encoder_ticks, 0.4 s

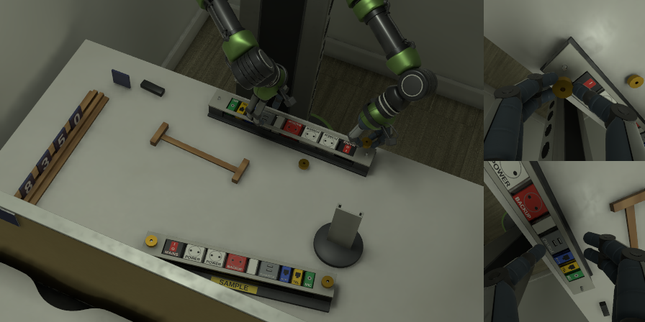R joints -45 -4 81 38 -91 69, 257 52 105, 0 -1 -100, 88 -47 0, 49, tips 0 -33 145, 12 33 147, -12 33 146. L joints 49 -21 92 38 -88 68, 251 313 84, -4 -5 -100, 55 -84 2, 18, tips 0 18 145, 12 -16 146, -12 -18 146. Torso joints 825. Base. Camera 1329 261 1543, -53 -13 -84, -30 95 4
1533,2005,2972,2476,1013,2835,49,0,-33,145,12,33,147,-12,33,146,2603,1813,3092,2482,1045,2826,18,0,18,145,12,-16,146,-12,-18,146,825,0,0,2048

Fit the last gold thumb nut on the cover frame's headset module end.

1459,2075,2861,2469,1474,3360,34,0,-26,144,12,27,146,-12,28,146,2604,1814,3092,2482,1045,2827,4,0,6,140,12,-5,143,-12,-7,143,825,0,0,2048
